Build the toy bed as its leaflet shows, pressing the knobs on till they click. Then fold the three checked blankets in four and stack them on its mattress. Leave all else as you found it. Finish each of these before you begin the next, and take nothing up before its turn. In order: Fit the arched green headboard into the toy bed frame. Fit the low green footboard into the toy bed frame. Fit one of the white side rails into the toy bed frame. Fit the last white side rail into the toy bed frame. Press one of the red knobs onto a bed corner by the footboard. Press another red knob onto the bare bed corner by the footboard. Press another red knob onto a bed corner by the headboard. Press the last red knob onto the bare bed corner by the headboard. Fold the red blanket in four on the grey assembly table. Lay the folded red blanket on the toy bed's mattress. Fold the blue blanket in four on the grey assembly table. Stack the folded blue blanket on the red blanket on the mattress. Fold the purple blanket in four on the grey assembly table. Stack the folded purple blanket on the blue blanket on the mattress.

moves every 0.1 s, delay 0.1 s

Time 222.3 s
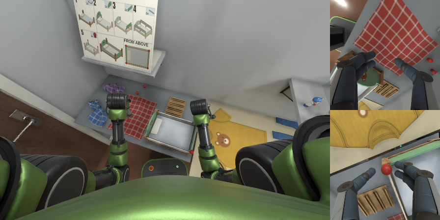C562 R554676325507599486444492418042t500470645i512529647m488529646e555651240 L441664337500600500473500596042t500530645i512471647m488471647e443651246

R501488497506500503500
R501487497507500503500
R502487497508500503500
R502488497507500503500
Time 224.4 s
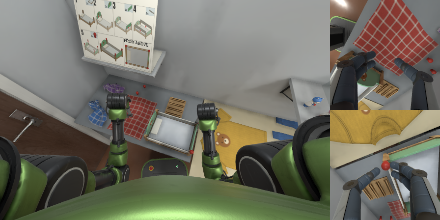C562 R555669324500600500444500417021t500481645i512518647m488520646e555650232 L441664337500600500473500596042t500530645i512471647m488471647e443651246

Rt500505500i500495500m500496500
Rt500505500i500495500m500496500
Rt500505500i500495500m500496500
Rt500505500i500495500m500496500
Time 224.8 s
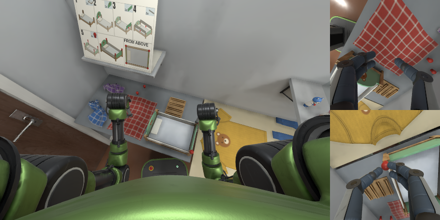C562 R555669324500600500444500417010t500487645i512513647m488515646e555650232 L441664337500600500473500596042t500530645i512471647m488471647e443651246

Rt500505500i500495500m500496500
Rt500505500i500495500m500496500
Ri500495500m500495500
Rm500495500
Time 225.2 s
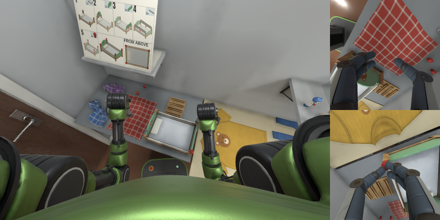C562 R555669324500600500444500417000t500493645i512507647m488511646e555650232 L441664337500600500473500596042t500530645i512471647m488471647e443651246

Rm500495500
Rt500501500m500499500
Rt500510495i500492496m500494497
Rt500518490i500485493m500488494
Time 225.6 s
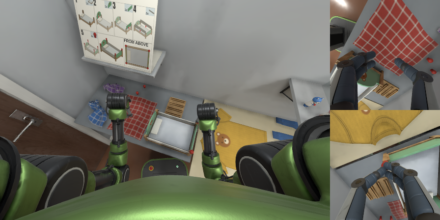C562 R555669324500600500444500417000t500494646i512505647m488506647e555650232 L441664337500600500473500596042t500530645i512471647m488471647e443651246

Rt500527482i500477487m500480489
Rt500526482i500477487m500480489
Rt500517489i500484491m500486493
Rt500508495i500492495m500493496
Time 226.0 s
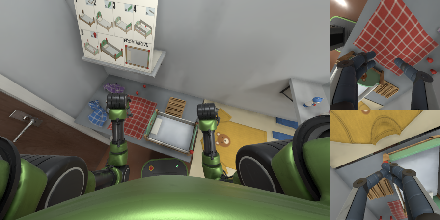C562 R555669324500600500444500417000t500501642i512501645m488503645e555650232 L441664337500600500473500596042t500530645i512471647m488471647e443651246

Rt500503498i500496498m500497499
R500500499t500500499i500499499m500501500
R500502499t500496501i500502501m500503501
R500504499m500503501
R500505499t500497501
R500506499
R500507499i500502501
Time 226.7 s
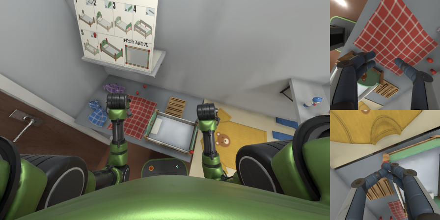C562 R555670324500600500444500417000t500498643i512503646m488505645e555650232 L441664337500600500473500596042t500530645i512471647m488471647e443651246

R500508499i500502500
R500509499t500497501
R500510500
R501512500t500506496i500495497m500495498
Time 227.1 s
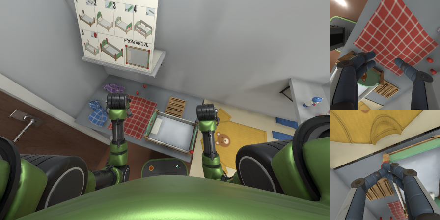C562 R555671325500600500444500417000t500497643i512502645m488505645e555649232 L441664338500600500473500596042t500530645i512471647m488471647e443651246

R501513501t500520487i500484491m500484492
R501514501t500530477i500474484m500475486
Rt500528479
Rt500525481
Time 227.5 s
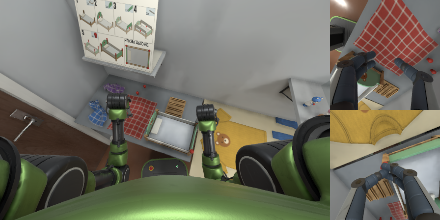C562 R555672325500600500444500417000t500502639i512500643m488503642e556649232 L441664338500600500473500596042t500530645i512471647m488471647e443651247

Rt500519485i500483489m500484492
Rt500515489i500486491m500488494
hold
Rt500515489i500485491m500487493
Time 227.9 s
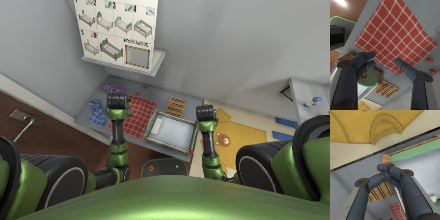C562 R555673325500600500444500417000t500511634i512492639m488494638e555649231 L441664338500600500473500596042t500530645i512471647m488471647e443651246

Rt500516489
R501505499
R501506499
R500508499
R500510499t500513491i500486492m500489494
R500511499i500487492
R501512499t500512491
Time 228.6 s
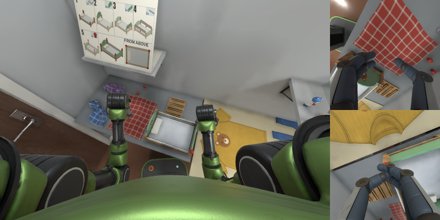C562 R555673325500600500444500417000t500512635i512492640m488494639e556649231 L441664338500600500473500596042t500530645i512471647m488471647e443651246

R501513499
R500514499t500513490i500486491m500488493
Rt500514489i500484490m500486492
hold
R500513499
Rm500487492
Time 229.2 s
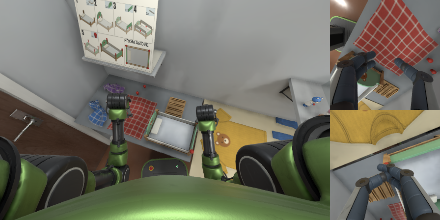C562 R555674326500600501444500417000t500513634i512492640m488494639e556649231 L441664338500600500473500596042t500530645i512471647m488471647e443651246

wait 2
R500510498
R500508498
R500504498
R500500498
R500497499
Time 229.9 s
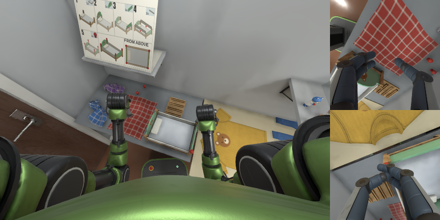C562 R555673325499600500444500417000t500512634i512492640m488494639e555649231 L441664338500600500473500596042t500530645i512471647m488471647e443651246

R500493499
R500491499t500512491i500487492m500489494
R499490499t500510493i500490494m500492496
R499492498t500509494i500491495m500493497
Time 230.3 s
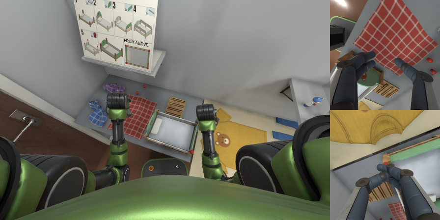C562 R555672325500600500444500417000t500511636i512492640m488493639e555649231 L441664338500600500473500596042t500530645i512471647m488471647e443651246

Rt500507496i500493497m500495498
R500497499t500506496
Rt500501500i500497499m500499500
Rt500495503i500502502m500503503
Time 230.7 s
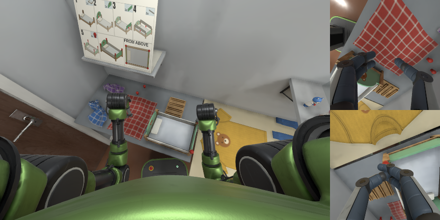C562 R554670325500600500444500417000t500510637i512493641m488495641e555650232 L441664337500600500473500596042t500530645i512471647m488471647e443651246

Rt500493504i500504503m500506504
Rt500490505i500506503m500508504
Rt500487506i500508504m500510505
Rt500487506i500508504
Rt500487506i500509505m500511506
hold
Rt500487506
Rt500484505i500512505m500514505
Rt500475506i500522506m500523506
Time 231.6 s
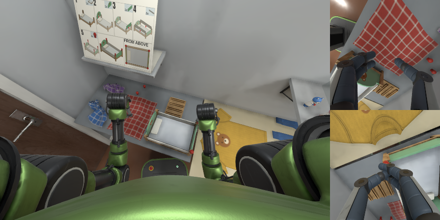C562 R554670325500600500444500417000t500507638i512494644m488495643e555650232 L441664337500600500473500596042t500530645i512471647m488471647e443651246

Rt500468505i500526505m500529506
Rt500467505i500534506m500529507
Rt500465507i500535509
Rt500466508i500536511m500531511
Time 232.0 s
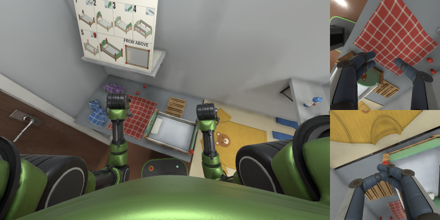C562 R554670325500600500444500417000t500502634i512492638m488492638e555650232 L441664337500600500473500596042t500530645i512471647m488471647e443651246

Rt500468508
Ri500524505m500530509
Rt500493501i500508500m500515501
Rt500498502i500503499m500508500
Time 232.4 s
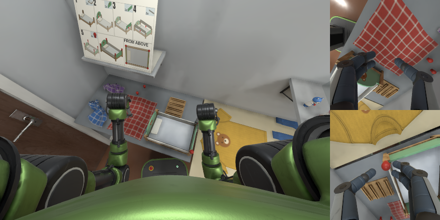C562 R554670325500600500444500417038t500470642i512527650m488524650e555650232 L441664337500600500473500596042t500530645i512471647m488471647e443651246

Rt500500502m500504499
Ri500500499m500501499
Rt500501501i500500498
Rt500501501m500499499
hold
Rm500499499
Rm500500499
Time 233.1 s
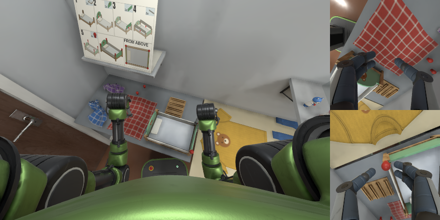C562 R554670325500600500444500417040t500470645i512528647m488528647e555650232 L441664337500600500473500596042t500530645i512471647m488471647e443651246

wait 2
R500501499t500501501
R500504499
R500509499
R500513499
R500513499
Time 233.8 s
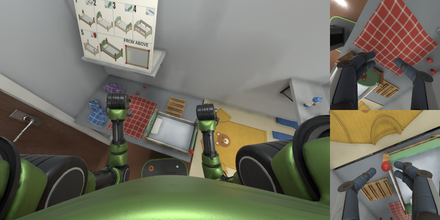C562 R554672325500600500444500417040t500471645i512528647m488528647e555650232 L441664337500600500473500596042t500530645i512471647m488471647e443651246

R500512499
R500508499
R500505499
hold
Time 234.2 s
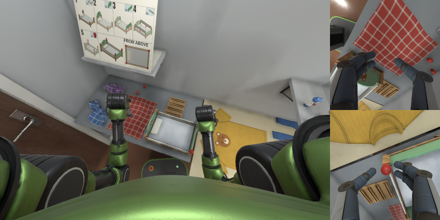C562 R554675325500600500444500417040t500471645i512528647m488528647e555649230 L441664337500600500473500596042t500530645i512471647m488471647e443651246

hold
hold
Rt500505500i500494500m500494500
hold
Rt500505500i500494500m500494500
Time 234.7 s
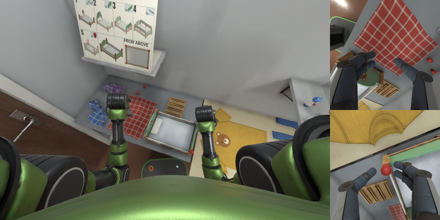C562 R554676325500600500444500417035t500473645i512526647m488526647e556649230 L441664337500600500473500596042t500530645i512471647m488471647e443651246

Rt500505500i500494499m500494499
Rt500505500i500494500m500494500
Rt500505500i500494500m500494500
Rt500505500i500495500m500495500
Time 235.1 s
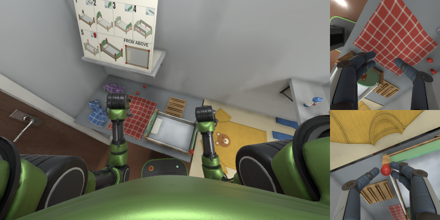C562 R554676325500600500444500417022t500479645i512519647m488519647e556649230 L441664337500600500473500596042t500530645i512471647m488471647e443651246

Rt500505500i500499500m500494500
Rt500502500m500499499
Rt500504498i500494498m500495498
Rt500509496i500490497m500492497
hold
Rm500492497
hold
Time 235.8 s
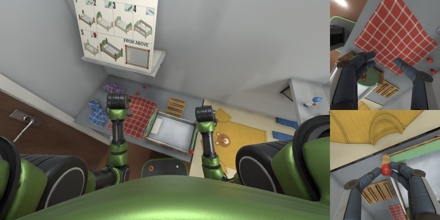C562 R554676325500600500444500417016t500483645i512517647m488516647e556649230 L441664337500600500473500596042t500530645i512471647m488471647e443651246

Ri500491497m500492497
Rt500509497
hold
hold
R500498499i500490496m500491497
R500497499t500510496
hold
R500496500t500511496m500490497
Rt500512495i500489496m500490496
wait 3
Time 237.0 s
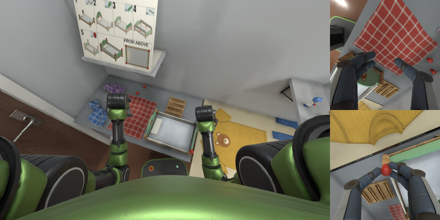C562 R554675325500600500444500417015t500484645i512516647m488516647e556649230 L441664337500600500473500596042t500530645i512471647m488471647e443651246

R501499499
hold
R501500499
R500500499
R500500499
hold
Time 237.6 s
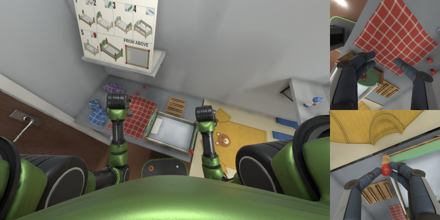C562 R555676325500600500444500417015t500484645i512516647m488516647e556649230 L441664337500600500473500596042t500530645i512471647m488471647e443651246

hold
Rt500506498i500495498m500495498
Rt500501500i500500501m500500501
Rt500498500i500502500m500502500
Rt500497500i500503500m500503500
Rt500496499i500504499m500504499
Rt500492500i500508500m500509500
Rt500490501i500510500m500511500
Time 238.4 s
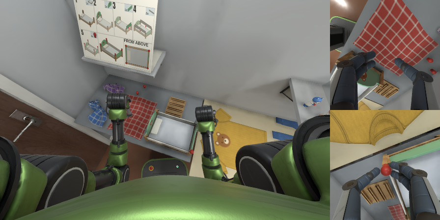C562 R554676325500600500444500417023t500480645i512520647m488520647e556649230 L441664337500600500473500596042t500530645i512471647m488471647e443651246

Rt500492501m500508500
hold
Rt500498500
hold
Rt500499500
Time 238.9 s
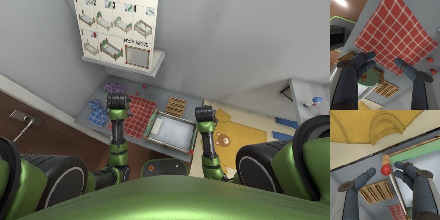C562 R554676325500600500444500417042t500470646i512529647m488529647e556649230 L441664337500600500473500596042t500530645i512471647m488471647e443651246

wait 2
R500490499
R500480499
R500467499
R500460499
R500461499
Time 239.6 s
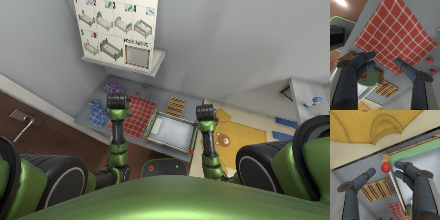C562 R554671325500600500444500417042t500470646i512529647m488529647e555650232 L441664337500600500473500596042t500530645i512471647m488471647e443651246

R500467499
R500478499
hold
hold
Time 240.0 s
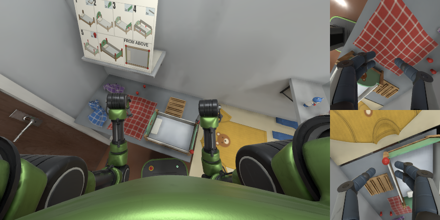C562 R554661325500600500444500417042t500470646i512529647m488529647e554650237 L441664337500600500473500596042t500530645i512471647m488471647e443651246

hold
hold
hold
L499504505501499501500
L497509513503499501500
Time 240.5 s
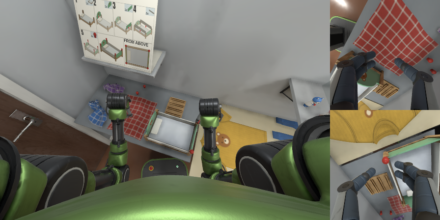C562 R554659325500600500444500417042t500470646i512529647m488529647e554650238 L441664337500600500473500596042t500530645i512471647m488471647e443651246

L495516523505498502500
L493522532506497502500
L492528541507497502500
L491532547508497502500
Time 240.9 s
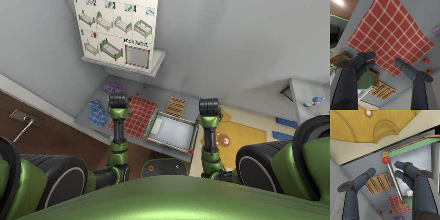C562 R554659325500600500444500417042t500470646i512529647m488529647e554650238 L440668343499600503471496596042t500530645i512471647m488471647e443651247

L490534550509496503500
L490534552510496503500
L492533553509496503500
L494531555508497503500
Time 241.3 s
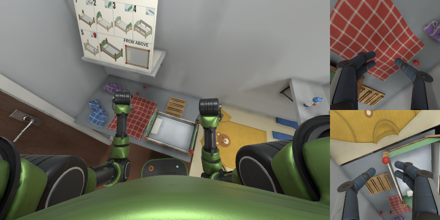C562 R554659325500600500444500417042t500470646i512529647m488529647e554650238 L437678358496599511468488594042t500530645i512471647m488471647e443650253

L498527557506498502500
L502522560505499502500
L506517562504499501500
L508514561
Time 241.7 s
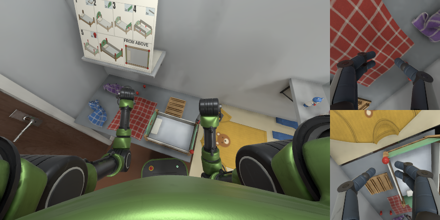C562 R554659325500600500444500417042t500470646i512529647m488529647e554650238 L435687376493598517466481592042t500530645i512471647m488471647e443648264

L509511556
L508509549
L507506539
L505504529
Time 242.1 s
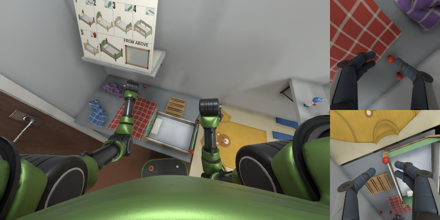C562 R554659324500600500444500417042t500470646i512529647m488529647e554650238 L438691394492598519465480591042t500530645i512471647m488471647e444642280

L503502517
hold
hold
L500499500
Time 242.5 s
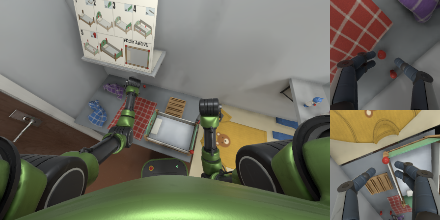C562 R554659324500600500444500417042t500470646i512529647m488529647e554650238 L439693401493598519465479591042t500530645i512471647m488471647e445639288

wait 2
L500502500499500500500
L500505500498500499500t500495499i500504499m500504499
L500509500497500499500t500498500i500502500m500502500
L500512500496500498500t500493499i500506499m500506499
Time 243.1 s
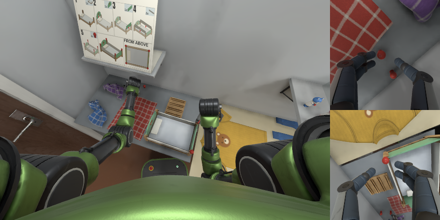C562 R554659324500600500444500417042t500470646i512529647m488529647e554650238 L439693402493598519465480592041t500530645i512472646m488472646e445638288

L500514500496500498500t500501501i500500501m500500501
L500514499495500498500i500499500
L500512499
L500509500497500499500m500499500
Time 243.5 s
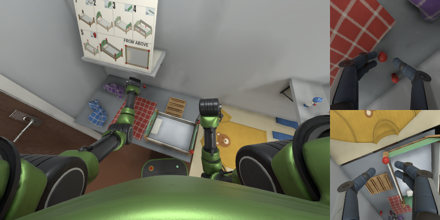C562 R554659324500600500444500417042t500470646i512529647m488529647e554650238 L439698402495599514465485592036t500527645i512474647m488474647e445637291

hold
hold
hold
hold
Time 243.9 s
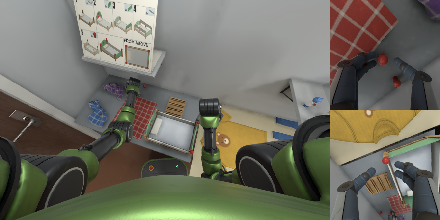C562 R554659324500600500444500417042t500470646i512529647m488529647e554650238 L439700402495599512465487593038t500528646i512473646m488473647e445635293

Lt500495500i500504500m500505500
hold
Lt500494500i500504500m500505500
Lt500494500i500504500m500505500
Lt500495500i500504500m500505500
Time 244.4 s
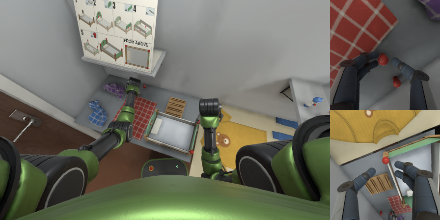C562 R554659324500600500444500417042t500470646i512529647m488529647e554650238 L439700402495599512465487593028t500523646i512477646m488478647e445635293

Lt500494500i500504500m500505500
Lt500494500i500504500m500505500
Lt500494500i500504501m500505500
Lt500499499i500500501m500501499
